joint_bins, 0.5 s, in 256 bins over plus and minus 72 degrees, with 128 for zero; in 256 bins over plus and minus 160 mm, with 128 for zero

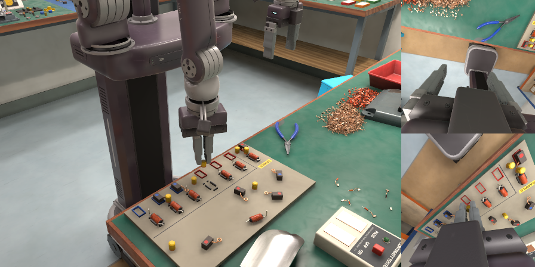R joints -5 29 31 111 3 8 -146, 366 -161 61, 0 1 -100, 52 85 1, 11. L joints 7 0 19 136 0 25 -7, 288 216 202, -1 0 -100, 0 -100 0, 94. Torso joints 688. Base. Camera 819 -596 526, -61 58 -54, 69 72 -1

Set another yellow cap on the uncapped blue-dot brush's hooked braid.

144 132 127 123 128 130 181 20 128 128 128 128 128 128 128 255 128 128 128 128
